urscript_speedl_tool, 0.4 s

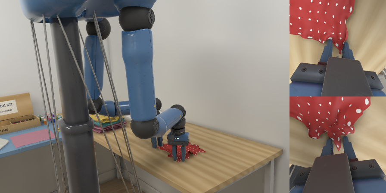R 124 555 1191, 0 100 0, 95 0 -31, 30. L 28 555 1372, 0 100 0, -81 0 -59, 28. Base. Camera 1368, -1 20 98, 100 7 0

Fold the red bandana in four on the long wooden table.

speedl(in_tool([0.000, -0.001, 0.001, -0.01, 0.01, 0.00]), a=5) # right
rq_move(202) # right
speedl(in_tool([0.000, 0.000, 0.000, -0.01, 0.01, 0.00]), a=5) # left
rq_move(205) # left
set_base([0.000, 0.000, 0.000])
